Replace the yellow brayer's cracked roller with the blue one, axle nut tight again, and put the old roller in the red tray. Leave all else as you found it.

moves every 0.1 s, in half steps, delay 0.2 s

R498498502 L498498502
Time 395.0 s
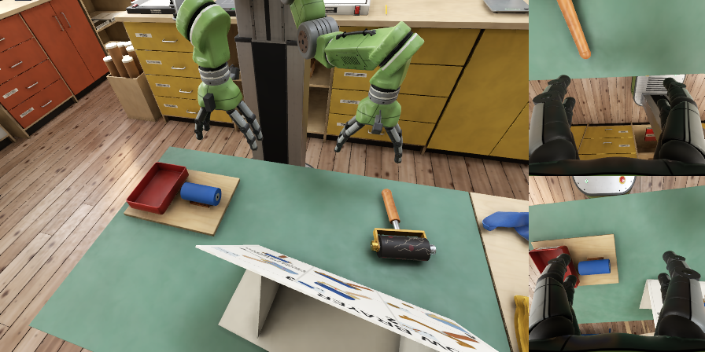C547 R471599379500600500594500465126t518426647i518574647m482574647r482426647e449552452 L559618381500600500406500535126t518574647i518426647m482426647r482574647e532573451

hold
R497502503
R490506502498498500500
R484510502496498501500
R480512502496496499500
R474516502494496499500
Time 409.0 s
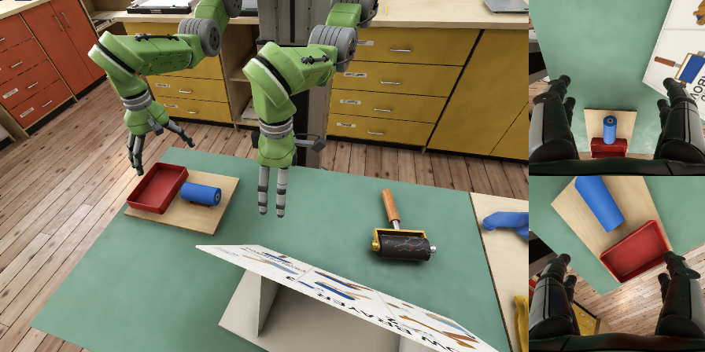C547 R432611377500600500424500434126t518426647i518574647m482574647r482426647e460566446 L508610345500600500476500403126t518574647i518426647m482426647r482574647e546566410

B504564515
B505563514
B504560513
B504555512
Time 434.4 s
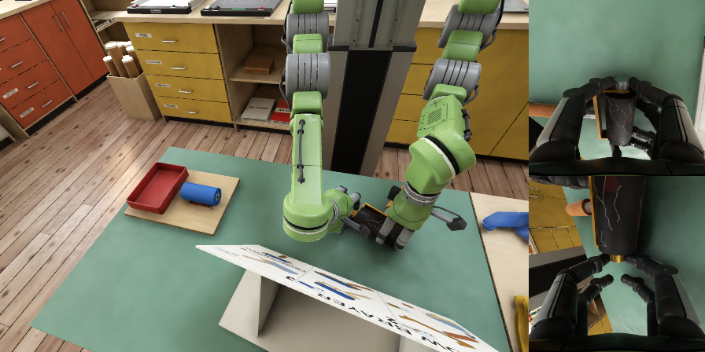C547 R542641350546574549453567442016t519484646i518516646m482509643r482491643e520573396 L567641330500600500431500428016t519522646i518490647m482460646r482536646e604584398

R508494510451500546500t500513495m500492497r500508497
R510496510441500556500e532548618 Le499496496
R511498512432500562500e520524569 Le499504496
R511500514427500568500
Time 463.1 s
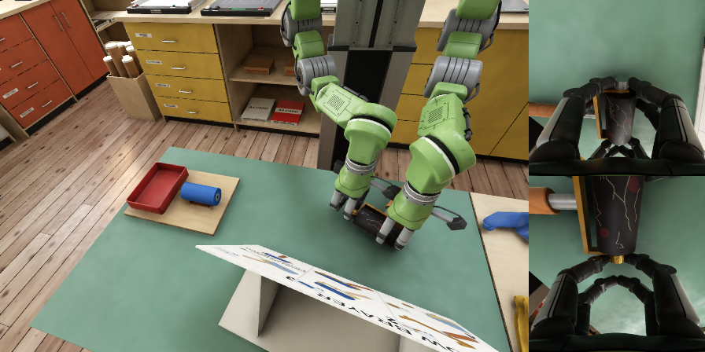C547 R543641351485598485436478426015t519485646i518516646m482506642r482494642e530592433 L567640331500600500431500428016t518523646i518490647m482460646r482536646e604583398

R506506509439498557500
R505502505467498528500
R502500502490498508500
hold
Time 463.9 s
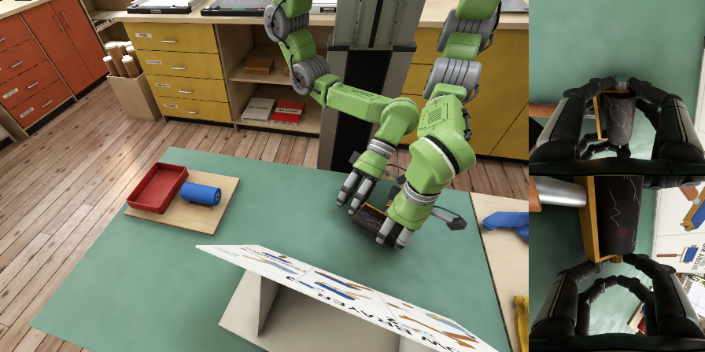C547 R543641352451569447456428446015t519484647i518515646m482506642r482494642e528598446 L567641330500600500431500428016t518522646i518490647m482460646r482536646e604584398

R492494494563502443500t500499500i500502500m500502500r500498500
R492494490576500430500t500498500i500502500m500502500r500498500
R492494490578500427500t500497500i500502500m500503500r500497500
R492496490575500430500t500496500i500503500m500508502r500492502
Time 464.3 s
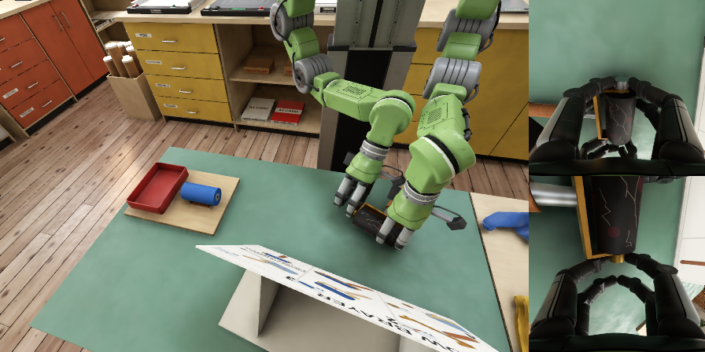C547 R543641351481596480437472427021t519482647i518519647m482508643r482492643e530592436 L567640331500600500431500428016t518522646i518490647m482460646r482536646e604584398

R490498490572500435500t500498500m500510503r500490503
R490500492563500441500m500509503r500491503
R492500494552500449500m500507502r500493502
R495502497546500457500
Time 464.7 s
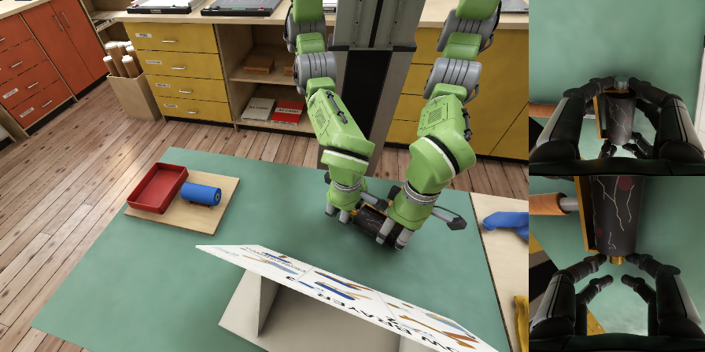C547 R542641350528591530441541431026t519479647i518521647m482517645r482483645e525578408 L567641330500600500431500428016t518522646i518490647m482460646r482536646e604584398

R496500499537502465500
R498498500520502479500
Re495516487
R500498502
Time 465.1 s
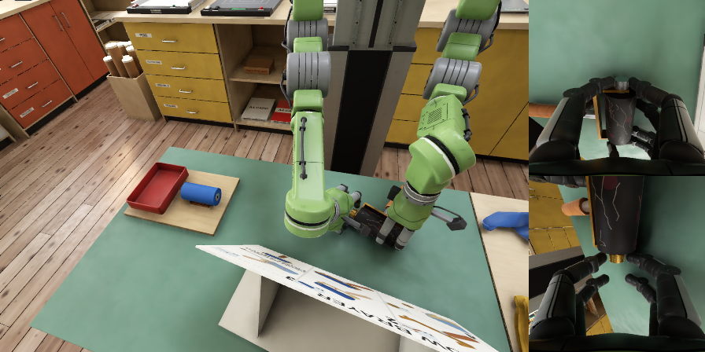C547 R542641350549570552455572446027t519479647i518521647m482520646r482480646e518569389 L567641330500600500431500428016t518522646i518490647m482460646r482536646e604584398

Re502520502
Re502516500
hold
hold
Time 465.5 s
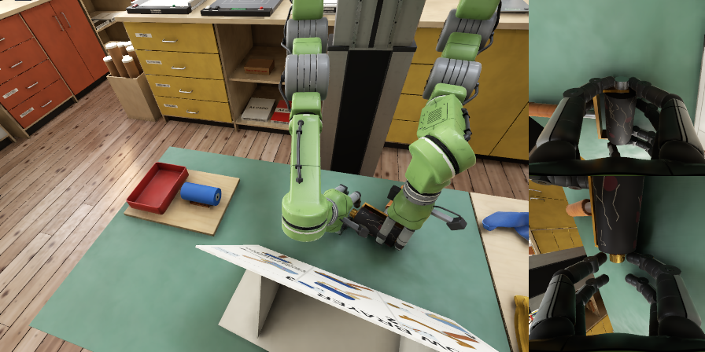C547 R542641350549570552455571446027t519479647i518521647m482520646r482479646e518571390 L567641330500600500431500428016t518522646i518490647m482460646r482536646e604584398

Rt500505500i500496500m500497501r500503501e502510498
Rt500506500i500495500m500496501r500504501
Rt500506500i500495500m500496500r500504500
Rt500504500i500494500m500495500r500505500
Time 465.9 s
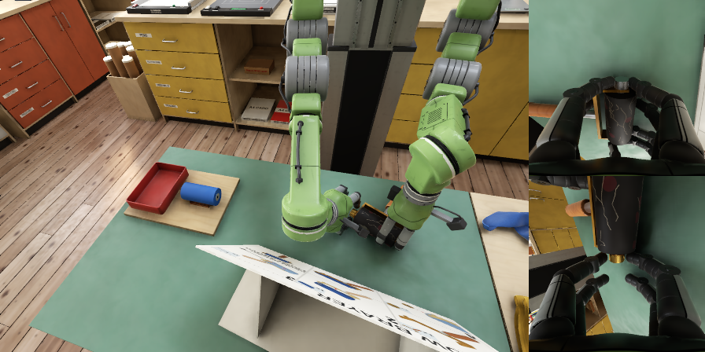C547 R542641350549570552455571446021t519483647i518519647m482519647r482481647e518571390 L567640330500600500431500428016t518522646i518490647m482460646r482536646e604584398

Rt500505498i500493498m500493498r500507498
R501498504497500505500t500510495i500486494m500487494r500513494
R503498505482500518500t500514493i500481491m500484492r500516492
R506494507464498533500t499512495i500483493m500489495r500511495
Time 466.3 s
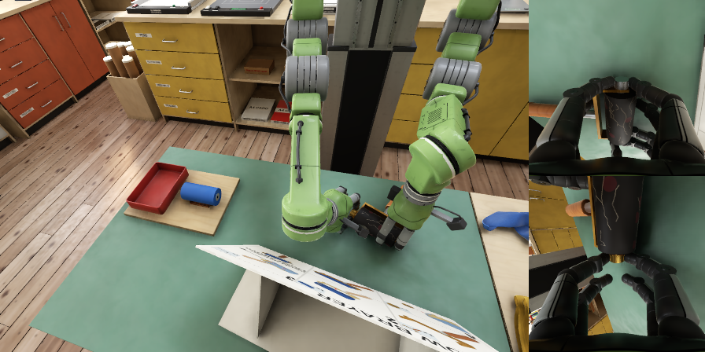C547 R542641350548571551454570446016t519485647i518517647m482511645r482489645e519571391 L567641330500600500431500428016t518522646i518490647m482460646r482536646e604584398

R507492511456498541500t499513495i500483493m500492497r500508497
R508494510447500549500i500482492
R509496512439500559500
R511498512430500565500r500508496
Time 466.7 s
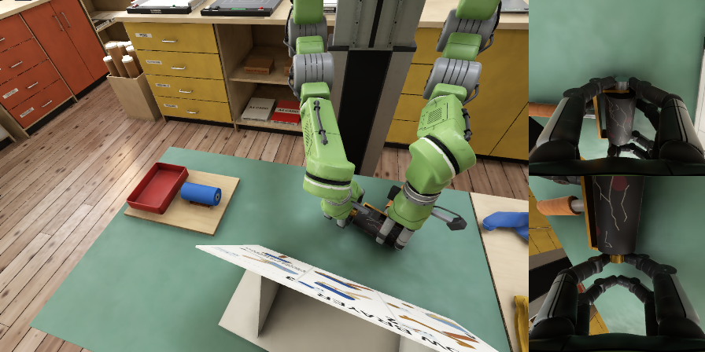C547 R542641350523594524439534428015t518485646i518516646m482506643r482494643e526580413 L567640331500600500431500428016t518522646i518490647m482460646r482536646e604584398

R511500514425500570500
R509504514424500572500
R507508513422500573500
R506506509435498560500
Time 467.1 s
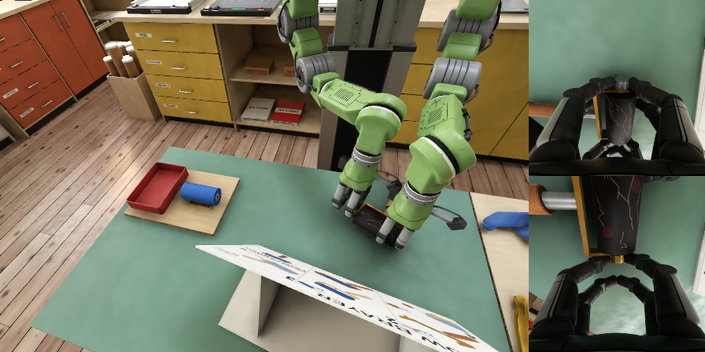C547 R543641351473592472440461430015t518485646i518516646m482506643r482494642e529593439 L567640331500600500431500428016t518522646i518490647m482460646r482536646e604584398

R505502505466496532500
Rt500514494m500492496
hold
hold
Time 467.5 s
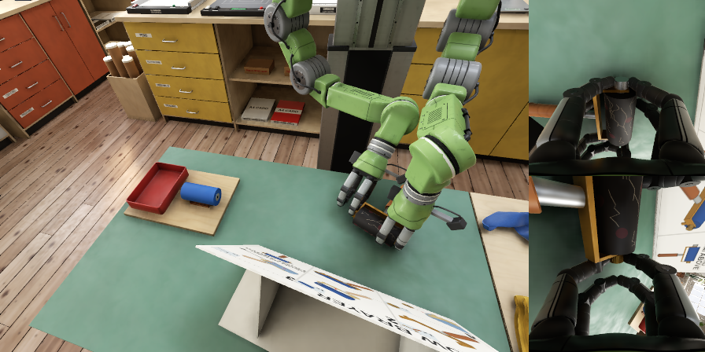C547 R543641352451570448456428446015t518485646i518516646m482506643r482494642e528598446 L567641331500600500431500428016t518522646i518490647m482460646r482536646e604584398

R500500502498500500500t500508497i500490496m500496498r500504498
R498498502503502495500t500501500i500499500m500499500r500501500
R494496499532502468500t500499500i500501500m500501500r500499500
R490494494563502443500t500498500i500501500m500502500r500499500
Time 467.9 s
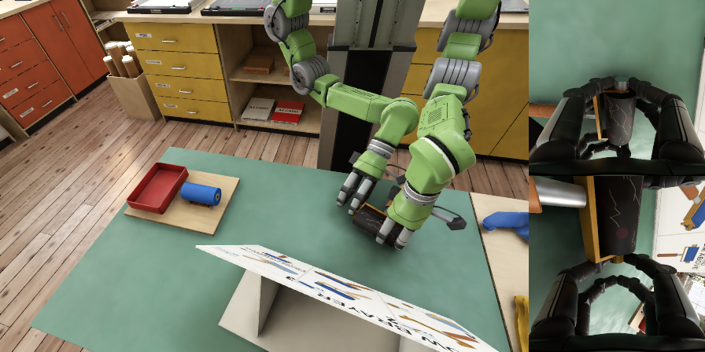C547 R543641352452571448454429446016t518484647i518516646m482506643r482494643e528598446 L567640331500600500431500428016t518522646i518490647m482460646r482536646e604584398

R492494490576500430500t500498500i500502500m500502500r500498500
R493494487578500427500t500498500i500502500m500503500r500497500
R491494488575500430500t500497499i500504499m500504500r500496500
R490498490571500433500i500502500m500507501r500493501
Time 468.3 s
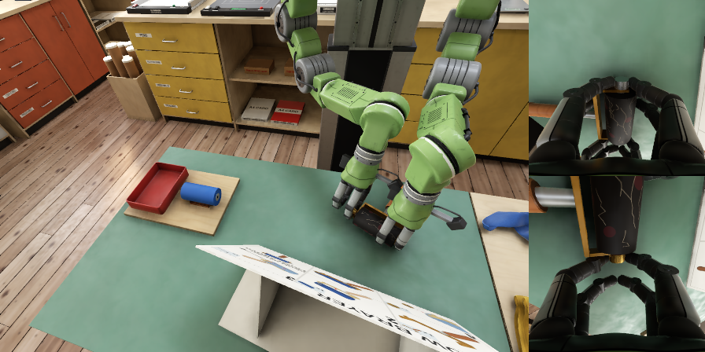C547 R543641351493600494434491425022t518482647i518519646m482509643r482492643e529589429 L567640331500600500431500428016t518522646i518490647m482460646r482536646e604584398

R490500492562500439500t500498500m500508502r500492502
R492498494552500449500m500508503r500492503
R495500497546500457500m500506502r500494502
R496500499537502465500m500504502r500496502
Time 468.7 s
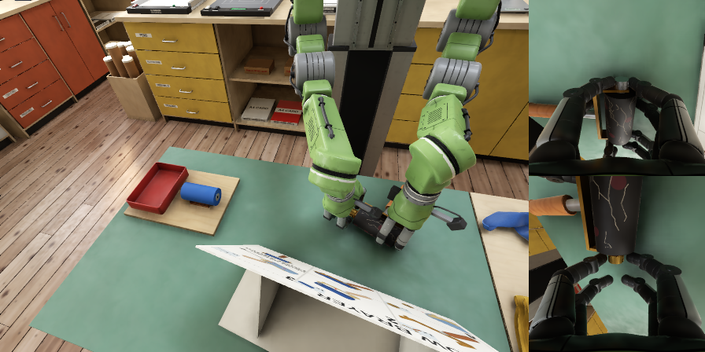C547 R542641350536585539445552435026t518479647i518521646m482516645r482484645e523575402 L567640330500600500431500428016t518522646i518490647m482460646r482536646e604584398

R498498500520502479500m500503501r500497501
Re495516487
R500498502
Re500522502
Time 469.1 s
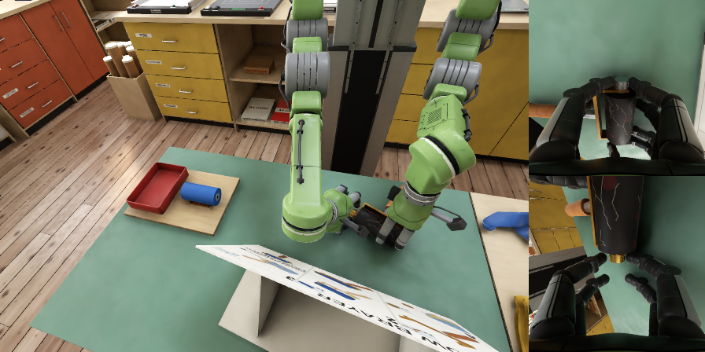C547 R542641350549569552455572447026t518479647i518521646m482521646r482480646e518569389 L567640330500600500431500428016t518522646i518490647m482460646r482536646e604584398

Re502516500
hold
R500498502500500500500
hold
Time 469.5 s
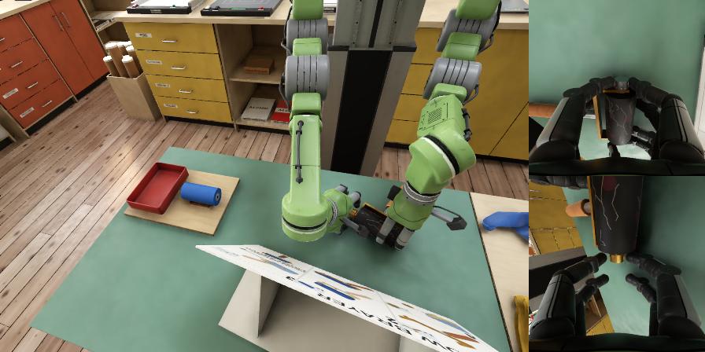C547 R542641350549570552455571447026t518479647i518521646m482521646r482479646e518571390 L567640330500600500431500428016t518522646i518490647m482460646r482536646e604584398

hold
Rt500504500i500496500m500496500r500504500
Rt500505500i500495500m500495500r500505500
Rt500505500
Rt500505500i500495500m500495500r500505500
Rt500503499i500496499m500496499r500504499
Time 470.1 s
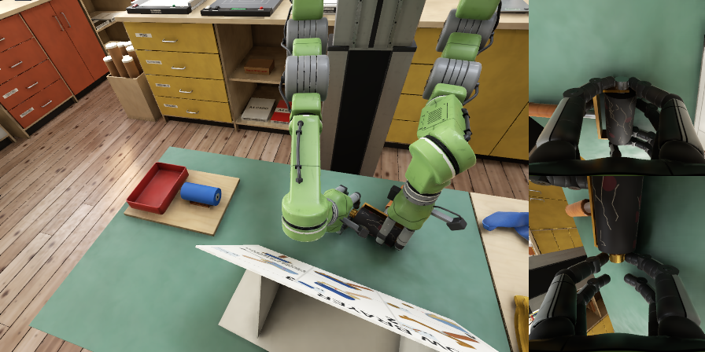C547 R542641350549570552455571447019t518483647i518518647m482517646r482483646e518571390 L567640330500600500431500428016t518522646i518490647m482460646r482536646e604584398

R501500504497500503500t500508497i500488496m500490496r500510496
R503498505480500519500t500512494i500481491m500484492r500516492
R506494507463500535500t500513494i500481491m500485493r500515493
R507492511456500543500t500516494i500481492m500489495r500511495
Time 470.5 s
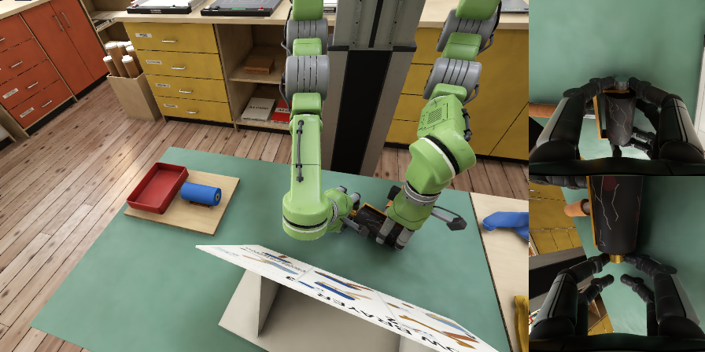C547 R542641350545576547451565442016t518484647i518516646m482508643r482492643e520573395 L567641330500600500431500428016t518522646i518490647m482460646r482536646e604584398

R509494512449500548500t500515494
R511496512439498557500
R511498512430498565500i500480492
R511502512427500570500
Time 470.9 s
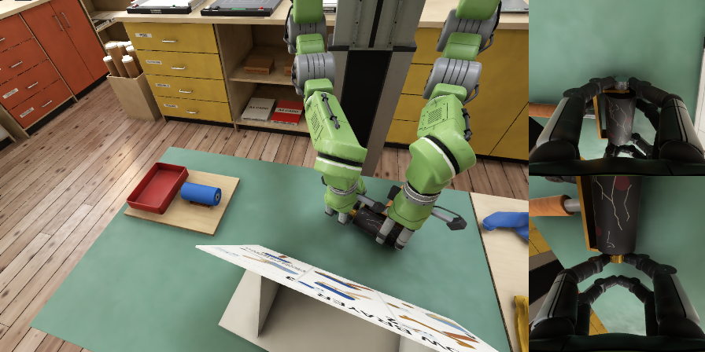C547 R542641351512598512435517426015t518485646i518516646m482506642r482494642e527584420 L567640331500600500431500428016t518522646i518490647m482460646r482536646e604584398

R509504512424500572500
R507508513422500573500
R507506511433498560500
R505502505464498533500
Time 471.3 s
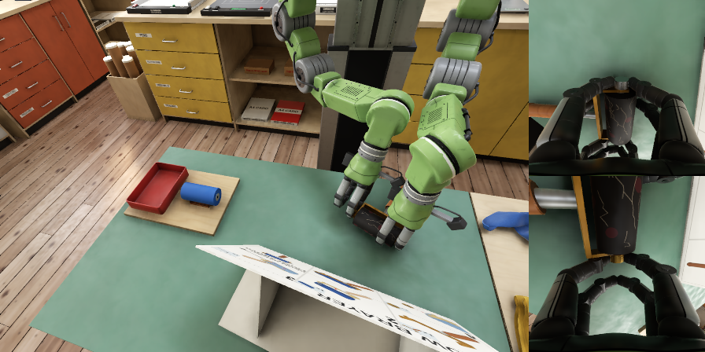C547 R543641352461583460445444438015t519485646i518516646m482506642r482494642e529596443 L567640331500600500431500428016t518522646i518490647m482460646r482536646e604584398

hold
hold
hold
Rt500508497i500488496m500495498r500505498
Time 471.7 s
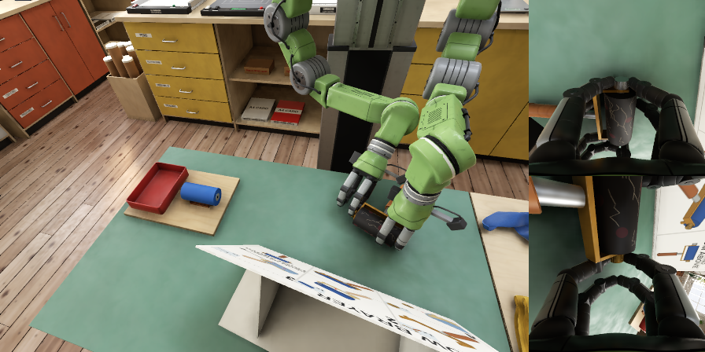C547 R543641352451569448455428447015t518485646i518516646m482506642r482494642e528598446 L567641330500600500431500428016t518522646i518490647m482460646r482536646e604584398

R498498502505500493500t500501500i500499500m500499500r500501500
R496496499532502468500t500499500i500501500m500501500r500499500
R492494494563502443500t500499500i500502500m500502500r500498500
R492494490576500430500t500498500i500502500m500502500r500498500
R491496488578500427500t500498500i500502500m500503500r500497500
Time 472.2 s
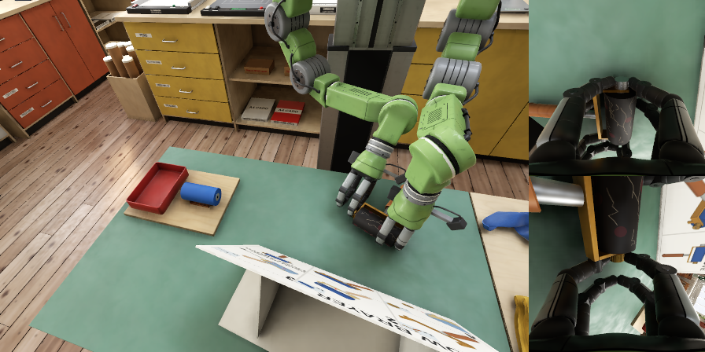C547 R543641352462584460445445437018t519483647i518518647m482507643r482493643e529595441 L567640331500600500431500428016t518522646i518490647m482460646r482536646e604584398

R491496488575500430500t500496499i500503499m500508501r500492501
R490496490571500433500i500502500m500510503r500490503
R490498492563500441500t500498500i500501500m500509503r500491503
R492498494552500449500m500507502r500493502
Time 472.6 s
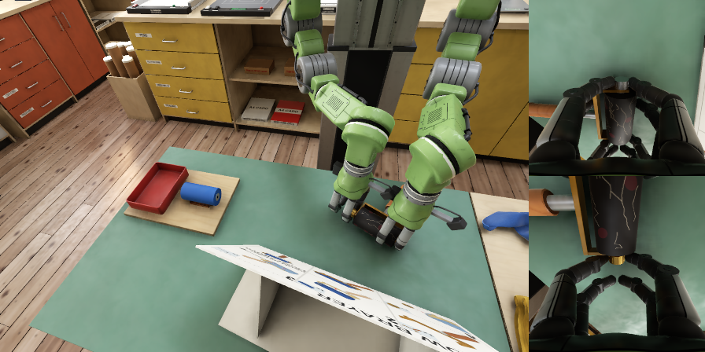C547 R542641351512598513435518426024t519480646i518521647m482512643r482488643e527581415 L567640330500600500431500428016t518522646i518490647m482460646r482536646e604584398

R495500497545500455500m500504501r500496501 Lt501488496i499516493m499520497r499481496
R496502499539502463500
R498498498520502481500
R500496500
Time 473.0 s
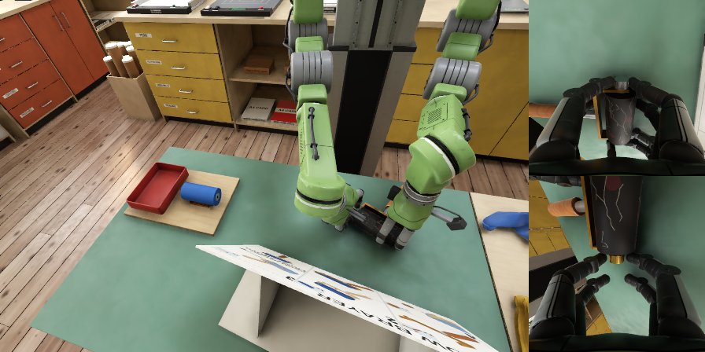C547 R542641350545575549451566443026t519479647i518521647m482520646r482480646e519570391 L567640330500600500431500428016t519522646i518490647m482460646r482536646e604584398

R501498504498500500500
hold
hold
Rt500504500i500496500m500497501r500503501
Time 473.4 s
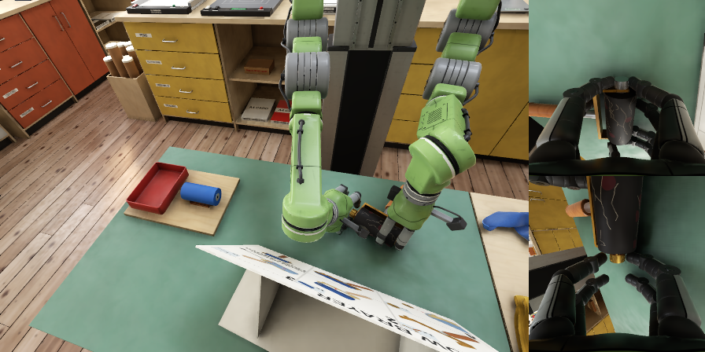C547 R542641350549570552455572447026t519479647i518521647m482521646r482480646e518569389 L567640330500600500431500428016t519522646i518490647m482460646r482536646e604584398

Rt500505500i500495500m500496501r500504501
Rt500505500i500495500m500496500
Rt500504500i500495500m500494500r500505500
Rt500503499i500494498m500494498r500506498
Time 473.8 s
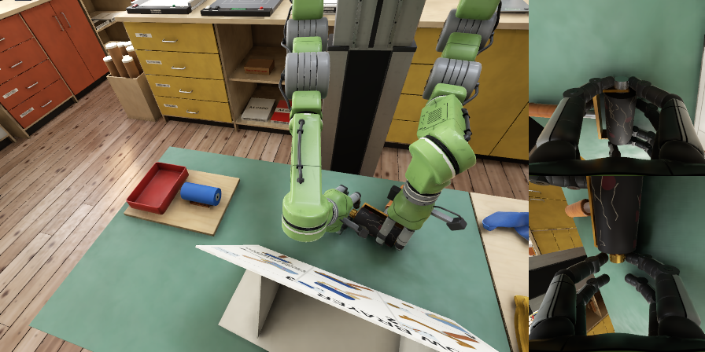C547 R542641350549570552454571447020t519483647i518518647m482518647r482482647e518569389 L567640330500600500431500428016t519522646i518490647m482460646r482536646e604584398

R500498502497500503500t500508496i500486494m500488495r500512494
R503496503480500519500t500513494i500480491m500483492r500517492
R506494507463500535500
R507492511456500541500t500514494i500481492m500490496r500510496
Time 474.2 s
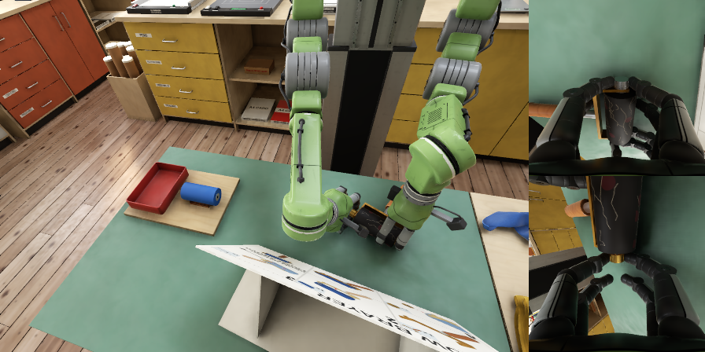C547 R541641350547573550452569445016t519484646i518516646m482509644r482491644e520571394 L567641330500600500431500428016t519522646i518490647m482460646r482536646e604584398

R509494512449500548500
R511496512441500556500i500480492
R511498512432498564500
R511500512425498570500
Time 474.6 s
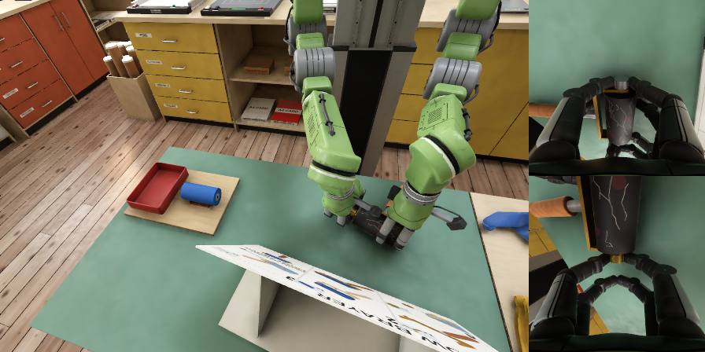C547 R542641351518597519436526428015t519485646i518516646m482506643r482494643e527580420 L567640331500600500431500428016t519522646i518490647m482460646r482536646e604584398

R509504514422500573500
R507508513422500573500
R506506509435498560500
R505502505466498530500
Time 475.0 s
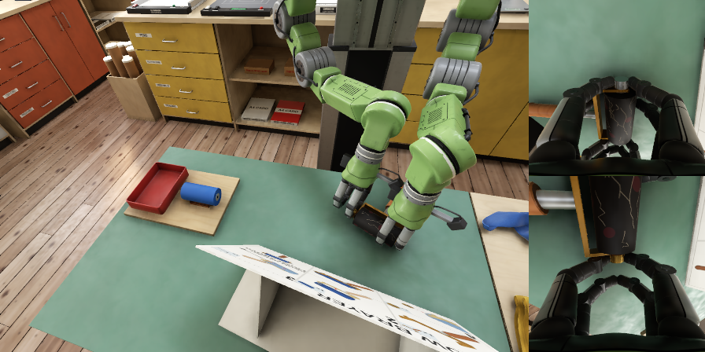C547 R543641352467588466442452434015t519485646i518516647m482506643r482494643e529591443 L567640331500600500431500428016t519522646i518490647m482460646r482536646e604584398

R503502503490498508500
hold
hold
hold
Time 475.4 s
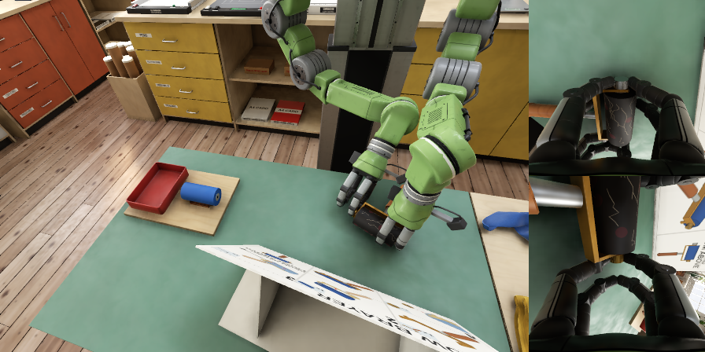C547 R543641352451569447455428447015t518485646i518516647m482506643r482494643e528594446 L567640330500600500431500428016t519522646i518490647m482460646r482536646e604584398

Rt500508498i500489496m500495498r500505498
R498498502505502495500t500501500i500499500m500499500r500501500
R496496499532504470500t500499500i500501500m500501500r500499500
R492496494563502443500t500499499i500502500m500502500r500498500
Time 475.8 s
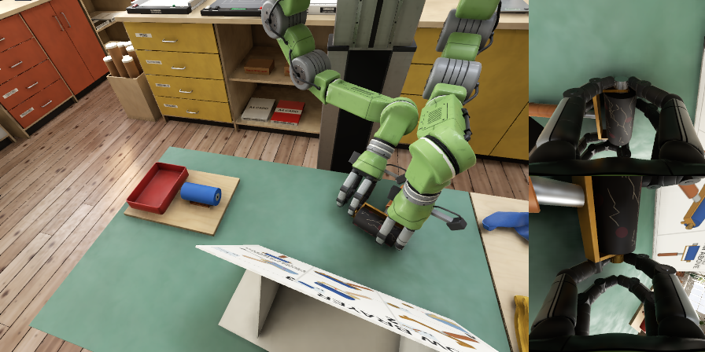C547 R543641352451570448454429447016t519484646i518516647m482506643r482494643e528594446 L567640331500600500431500428016t519522646i518490647m482460646r482536646e604584398

R492494490576500430500t500498499i500502499
R492494490578500427500t500497500i500502500m500503500r500497500
R492494490573500430500t500496500i500503500m500503500r500497500
R490496490566500436500t500498500i500502500m500507501r500493501
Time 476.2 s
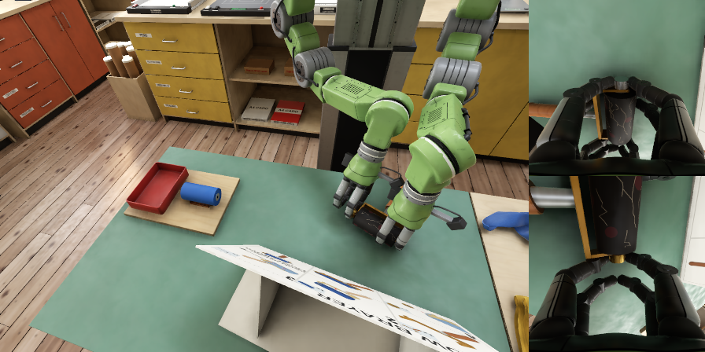C547 R543641351486598487434481427021t519482646i518519647m482508643r482492643e529585430 L567640331500600500431500428016t519522646i518490647m482460646r482536646e604584398

R490498492559500444500t500499500m500509502r500492502
R492500494552500449500m500509503r500491503
R495500495547500455500
R495500497541502462500t500499501m500504502r500495502
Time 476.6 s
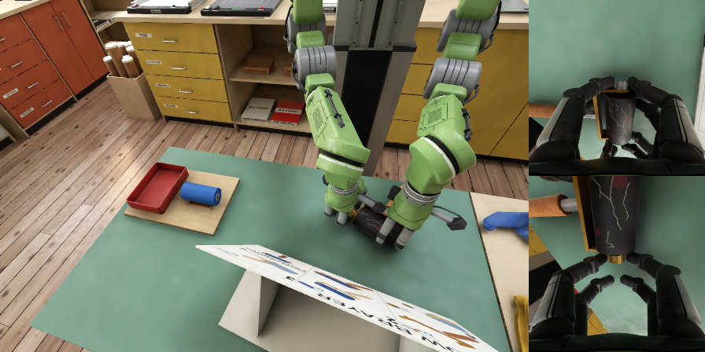C547 R542641350530590533440544433026t519480646i518521647m482515645r482485644e523572403 L567640330500600500431500428016t519522646i518490647m482460646r482536646e604584398

R498498498523502476500
R498498500m500502500
hold
hold
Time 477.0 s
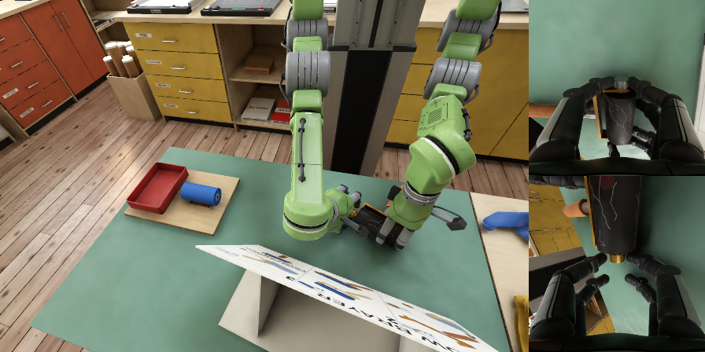C547 R542641350549569553454572448027t519479647i518521647m482520647r482479647e518569389 L567640330500600500431500428016t519522646i518490647m482460646r482536646e604584398

hold
Rt500504500i500497500m500497500r500503500
Rt500506500i500495500m500495500r500505500
Rt500506500i500495500r500505500
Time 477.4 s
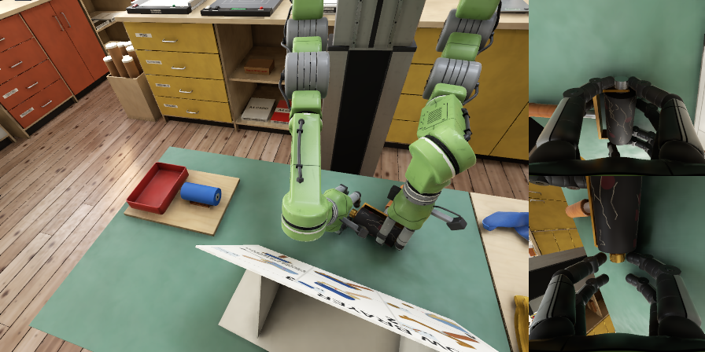C547 R541641350549570552454571448027t519479647i518521647m482521647r482479647e518569389 L567640330500600500431500428016t519522646i518490647m482460646r482536646e604584398

Rt500505500i500495500m500495500r500505500
Rt500503499i500496499m500497499r500504499 Lt499488496i500517492
R502498502497500503500t500508496i500489495m500490496r500510496
R503498503482500518500t500513494i500482492m500485493r500516493
